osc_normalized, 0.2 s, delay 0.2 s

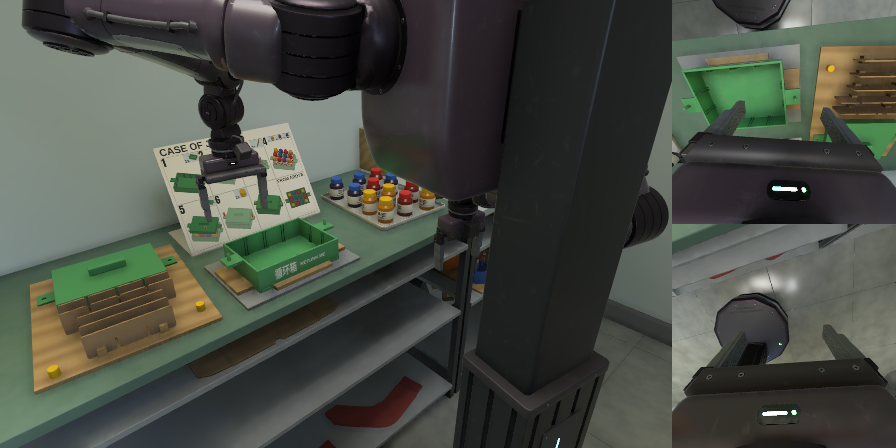R 285 -245 805, 0 0 -100, 0 -100 0, 110. L 450 244 997, 0 0 -100, 0 100 0, 110. Base. Camera -378 443 1349, 80 -42 -43, -48 -88 -4

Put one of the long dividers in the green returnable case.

[0.000, 0.000, 0.000, 0.000, 0.000, 0.000, -1.00, 0.026, 0.130, -0.054, 0.000, 0.003, -0.181, -0.27, 0.000, 0.000, 0.000]
